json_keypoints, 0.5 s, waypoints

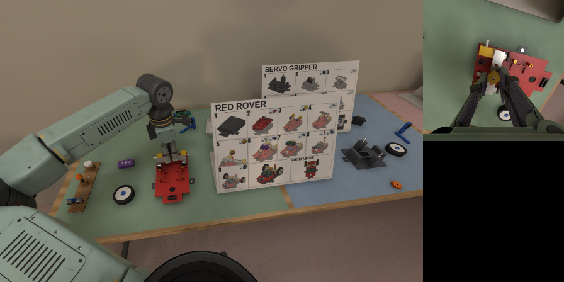R 674 72 88, 1 0 -100, -97 -25 -1, 23. Base. Head -8 45. Camera 237 -11 572, 70 -10 -71, -14 -99 0
{"arm": {"points": [673.3, 71.8, 208.1, 694.6, 77.3, 88.2, 653.3, 66.8, 88.0]}, "base": [0.0, 0.0, 0.000], "head": [-0.139, 0.784]}

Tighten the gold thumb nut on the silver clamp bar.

{"arm": {"points": [673.2, 71.3, 208.7, 682.6, 58.8, 88.8, 664.6, 83.8, 88.7]}, "base": [0.6, -0.1, 0.000]}
